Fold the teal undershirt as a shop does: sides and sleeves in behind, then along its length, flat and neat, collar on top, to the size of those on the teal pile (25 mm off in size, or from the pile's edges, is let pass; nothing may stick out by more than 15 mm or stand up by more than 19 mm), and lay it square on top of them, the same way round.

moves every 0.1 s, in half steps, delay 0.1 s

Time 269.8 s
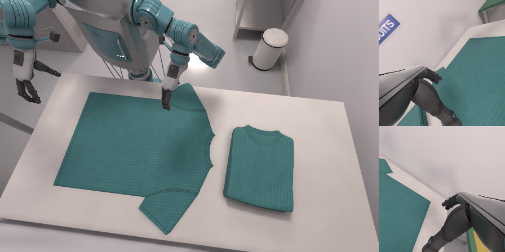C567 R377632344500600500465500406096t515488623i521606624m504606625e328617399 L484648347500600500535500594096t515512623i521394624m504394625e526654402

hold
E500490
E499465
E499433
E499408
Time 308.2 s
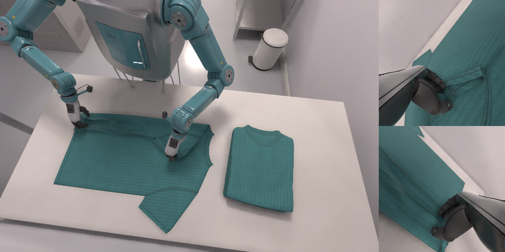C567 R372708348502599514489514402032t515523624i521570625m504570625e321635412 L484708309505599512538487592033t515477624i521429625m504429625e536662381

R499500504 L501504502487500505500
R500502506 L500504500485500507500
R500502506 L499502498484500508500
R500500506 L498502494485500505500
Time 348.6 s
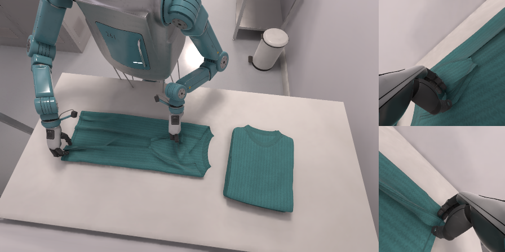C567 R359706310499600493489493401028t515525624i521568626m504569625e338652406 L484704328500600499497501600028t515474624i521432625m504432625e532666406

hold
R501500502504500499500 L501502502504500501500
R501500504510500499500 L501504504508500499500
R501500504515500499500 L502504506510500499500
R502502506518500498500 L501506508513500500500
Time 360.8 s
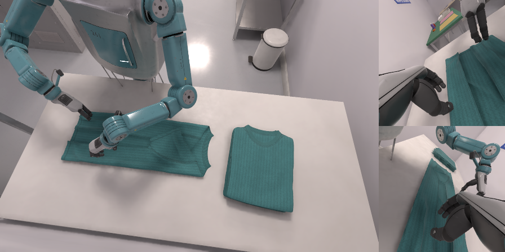C567 R374688347500600500585500448038t515520624i521573626m504574625e304642413 L409688303500600500595500532038t515480624i521427625m504427625e485655350

B507471500
B504487500
hold
hold
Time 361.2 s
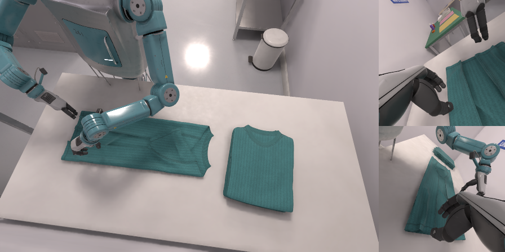C567 R362688348500600500585500448038t515520624i521573626m504574625e295642413 L397688304501600500595499532038t515480624i521427625m504427625e477655351

hold
hold
hold
hold
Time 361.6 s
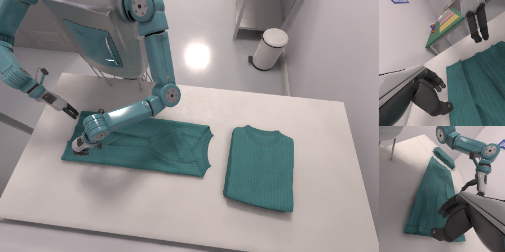C567 R363688348500600500585500448038t515520624i521573626m504574625e296642413 L398688304500600500595500532038t515480624i521427625m504427625e477655351

R503500501500496500500 L489500499500504500500
R503502503500492500500 L474500498500506500500
R504504505500488500500 L463500496500510500500
R506506504500486500500 L456504496500512500500
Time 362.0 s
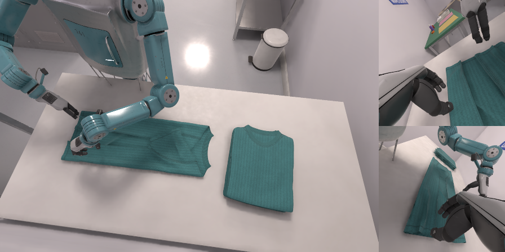C567 R364688348500600500587500451038t515520624i521573626m504574625e296642413 L395688304500600500596500529038t515480624i521427625m504427625e473654349

R506510506500482500500 L450506496500514500500
R506512506500480500500 L446508495500516500500
R506516506500478500500 L441510495498518501500
R508520506500478500500 L442512497498520501500
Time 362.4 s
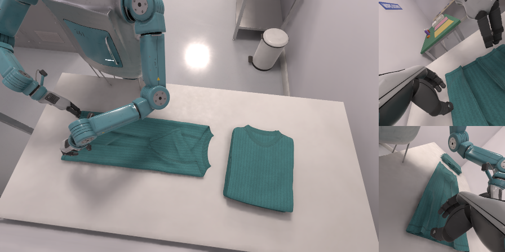C567 R365690350500600500592500461038t515520624i521573626m504574625e297643412 L386690303501600501598499519038t515480624i521427625m504427625e465653347

R508522506500480500500 L444516498500520500500
R506522504500482500500 L444518498501518502500
R506526504500486500500 L449522498499516503500
R505530502499490498500 L454526501498514501500
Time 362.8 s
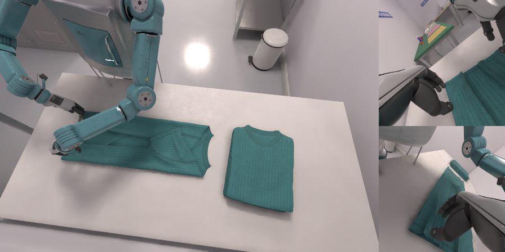C567 R367695351500600500597500477038t515520624i521573626m504574625e299644409 L372693303500600501600500504038t515480624i521427625m504427625e450648345

R503530503499494498500 L462532500498512501500
R501528504500494500500 L466536501501510502500
R503524501 L475534500501506502500
R502520499500496500500 L481528500498504501500
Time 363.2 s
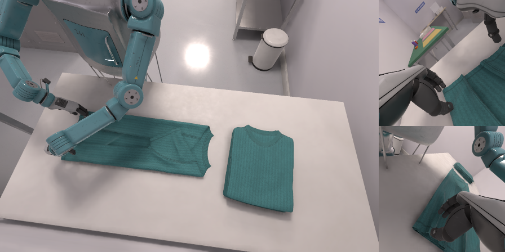C567 R367702351501600500598499482038t515520624i521573626m504574625e301647410 L364701303499600501600501495038t515480624i521427625m504427625e440645345

L491516499498502501500
hold
L500500500
hold
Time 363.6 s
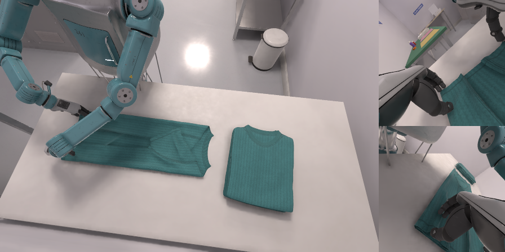C567 R368703351501600500599499484038t515520624i521573626m504574625e302647409 L362703303499600500600501494038t515480624i521427625m504427625e437644346

R500502500
R500504500 L500504500
R502506499 L503508501
R502510499 L503510503
R504512499 L503512503
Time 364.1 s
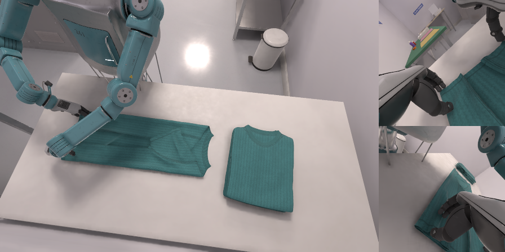C567 R368704351501600500599499484038t515520624i521573626m504574625e302647409 L362705303499600500600501494038t515480624i521427625m504427625e438645346

R504514499 L503514503
R504516499 L503516503
R504514501 L503516503
R502512499 L501514504
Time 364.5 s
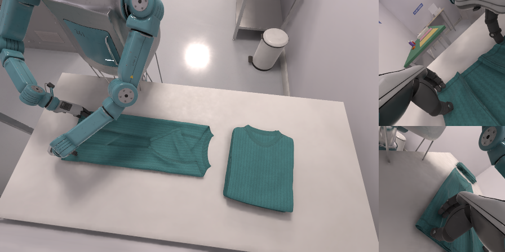C567 R369708351501600500599499484038t515520624i521573626m504574625e304649409 L363708304499600500600501494038t515480624i521427625m504427625e438645347

R502510499 L501512504
R502508499 L501508504
R502506499
L502502499
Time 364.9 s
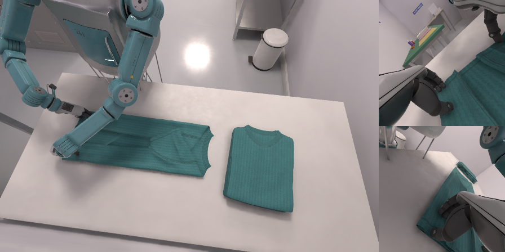C567 R369709351501600500599499484038t515520624i521573625m504573625e304649409 L363710305499600500600501494038t515480624i521427625m504427625e438646348

Lt501500500
Ri500501500
Rm501500500 L500502500
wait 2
Rt500501500 L502502499
Ri500502500
Rm500501501
L500502500
hold
Rm499501500 L500504500
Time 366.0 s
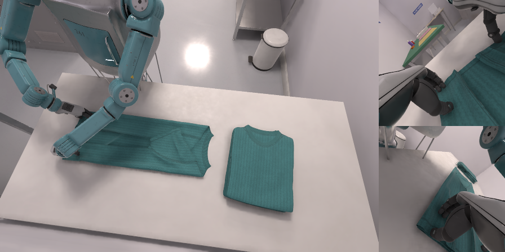C567 R369709351501600500599499484038t515520624i521573625m504573625e304649409 L364710305499600500600501494038t515480624i521427625m504427625e438646348

Rt501501500 L500506500
L500506500
hold
Lm500500501
Ri500501501m500501501
hold
R502506499t500505500i500496500m500496500 L502506499t500495500i500505500m500505500
R504506501i500494500m500495500 L506506500m500506500
R506506500i500494500m500495500 L510506499m500506500
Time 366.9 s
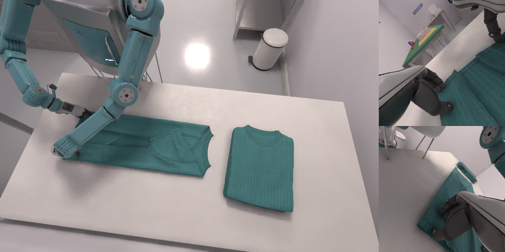C567 R369709351501600499599499484034t515522624i521572626m504571625e304649409 L364710305498600500600502494034t515478624i521429625m504429626e438646348

R508506499t500504500i500494500m500495500 L510508499t500496500i500505500m500505500
R508506499t500504500i500494500m500495500 L510508499t500496500m500505500
R506506500t500504500i500494500m500495500 L512508498t500496500i500505500m500505500
R506506500t500505500i500494500m500495500 L512508498t500496500i500505500m500505500
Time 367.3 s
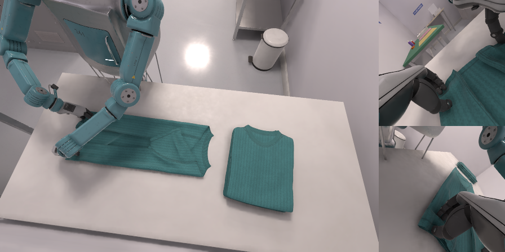C567 R371709351501600499599499484023t515526625i521564626m504564625e305650408 L365710304498600500600502494022t515472624i521434625m504437625e440647348

R508508499t500505500i500493500m500495500 L512508498t500496500i500505500m500505500
R506508500t500506500i500493500m500495500 Lt500497500i500505500m500505500
Rt500506499i500493499m500496500 L506508500t500497500i500505500m500505500
Rt500507499i500492499m500495500 Lt500496500i500505500m500506500
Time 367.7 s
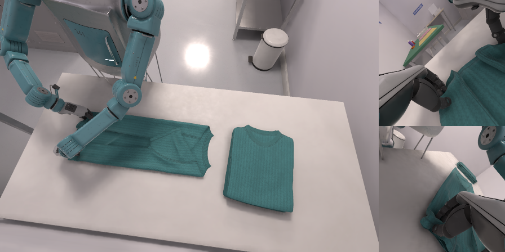C567 R373709350501600499599499484013t514529625i521557626m504558625e306650408 L367710304498600500600502494013t516469624i521440626m504442626e441648347

Rt501502499i500493499m500495500 Li500506500m500506500
Rt501501500i500493499m500495500 Lt500495500i500506500m500507499
Ri500493498m500495500 Lt500494500i500507500m500507499
Rm500495500 Lt500498500i500508499m500502499
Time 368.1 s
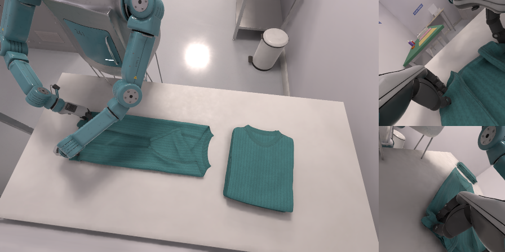C567 R373709350501600499599499484007t514530625i521551626m504553625e306650408 L367710304498600500600502494008t515468625i521445627m504446627e441648347

Rm500495500 Li500509498
Rt501504500i499500500m500499500 Lt501485495i499510496m501507497
Rt502515496i499493497m501496497 Lt502473490i498516493m501511495
Rt503526492i498486494m501493496 Lt503465485i498521490m501514494
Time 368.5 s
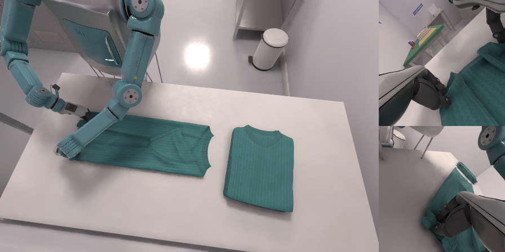C567 R373709350501600499599499484004t514531625i521549625m504551625e306650408 L367710304498600500600502494004t515467625i520449626m504448626e441648347

Rt504533486i498480490m501490494
Rt504531487i497482491
Rt504531487i497482491m501490495 Lt504466485
Rt504531487
Rt504532487i497481490m500489495
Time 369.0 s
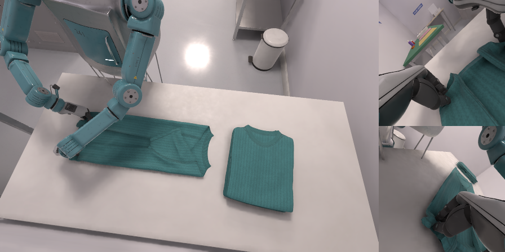C567 R373709350501600499599499484001t514533624i521547625m505550625e306650408 L367710304498600500600502494002t515466625i520450626m506449626e441648347

hold
R500506500t504533486 L504508501
R503500501i497481490m503489495 L506504500
R506494500t504534486 L511498501
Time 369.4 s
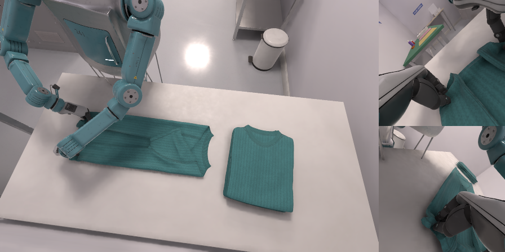C567 R373709350501600500599499484000t514533625i522547624m502548625e306650408 L367710304498600500600502494002t515466625i520449626m506449626e442648347

R510486499 L513488500
R515478499 L514480497
R515474499 L516474497
R516472499 L516470499i498521490
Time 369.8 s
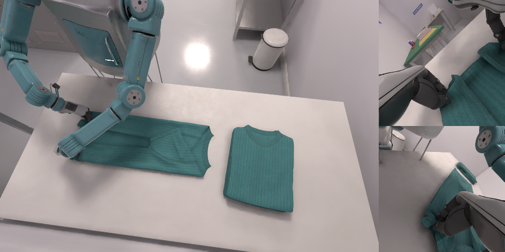C567 R375706350501600500599499484000t514533625i521547625m502548625e306650407 L369707304499600500600501494002t515466625i520449626m506450626e445649347

R516470499 L516470499
R516470499 L516472499m499511494
R515472499 L515474499t503466485
R513476500 L513476500t503465485m501512494
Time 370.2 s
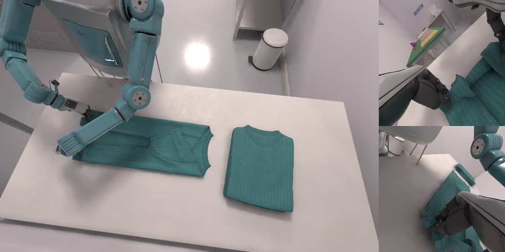C567 R378699350501600500599499484000t514533625i521547625m502547625e307648404 L373700303499600500600501494001t516466625i522450626m503451625e450649346

R510482499 L510480499i496522489
R508486499 L508486497t503464484
L504492499
hold
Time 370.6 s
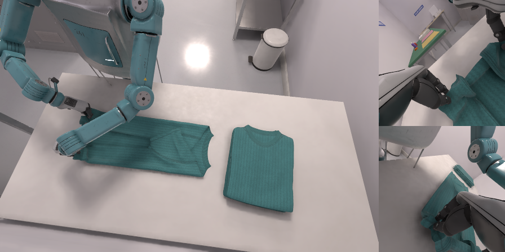C567 R380695350501600500599499484000t514533625i521547625m502547625e307647403 L375696303499600500600501494000t516466625i522450626m502452625e452649345

hold
hold
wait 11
R508492499 L506494498
R516486499 L514486497
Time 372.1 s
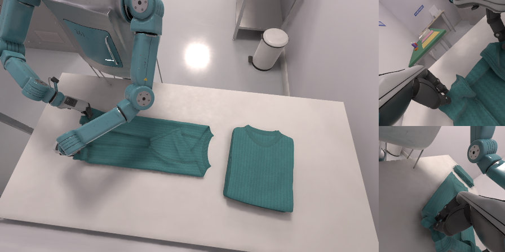C567 R380696350501600500599499484000t514533625i521547625m502547625e307647403 L375696303499600500600501494000t516466625i522450626m502452626e452649345

R522480497 L522482497
R525478498 L525478498
R528474497 L529474499
R533472497 L533472497
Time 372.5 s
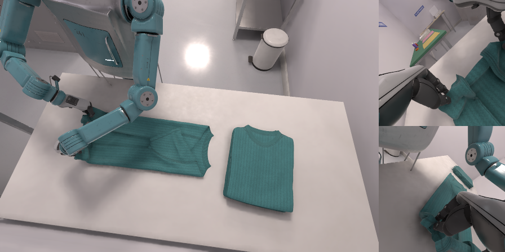C567 R385691349501600500599499484000t514533625i521547625m502547625e310646399 L380692302499600500600501494000t516466625i522450626m502452626e458649344

R537468496e518486473 L537468496
R541464497 L539464495
R543460496 L540462495501500497500
R545460495 L543462496
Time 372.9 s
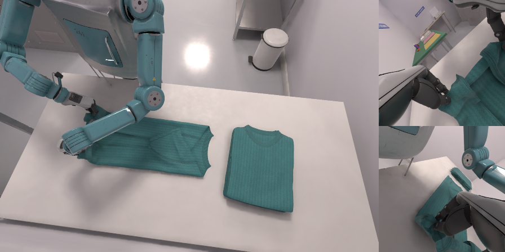C567 R394684348501600500599499484000t514533625i521547625m502547625e314644393 L388685301499600500600501494000t516466625i522450626m502452626e465648343

R547458495 L547458495
R549456496 L549456494
R549454496 L549456494
R549454494501502502500 L551454493
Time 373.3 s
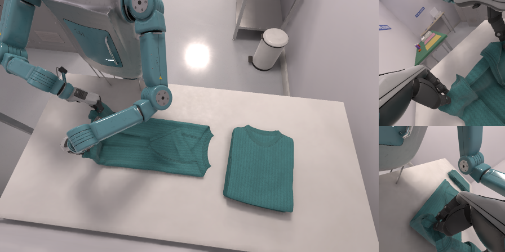C567 R404675347501600500599499484000t514533625i521547625m502547625e322641386 L398676300499600500600501494000t516466625i522450626m502452626e472645342

R551454493 L551454495
R551454495 L551454495
R549456496 L549456496
R547456497499502498500 L549456494
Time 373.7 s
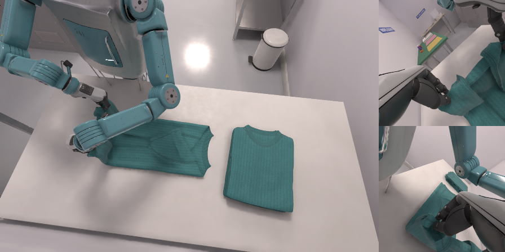C567 R413666346500600500599500483000t514533625i521547625m502547625e329637380 L407667299499600500600501494000t516466625i522450626m502452626e478643341

R547458497e537468473 L549456494
R545458495500502500500e530450469 L547458495
R543462496e526442470 L543462496
R539464497e523444475 L539464495
